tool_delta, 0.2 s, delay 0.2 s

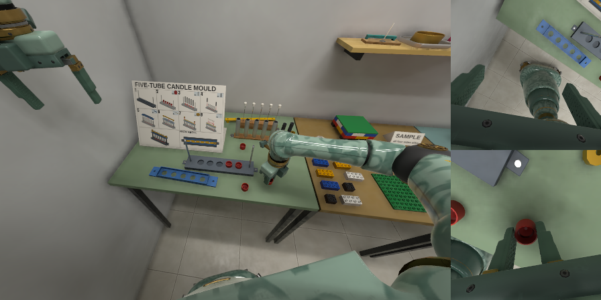R 183 542 328, 1 100 -1, 78 -1 62, 28. L -362 177 313, -1 100 0, 98 1 21, 110. Base. Camera 1378, 0 74 67, 100 0 0

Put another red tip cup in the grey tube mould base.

R539444464499501500496 L500500500
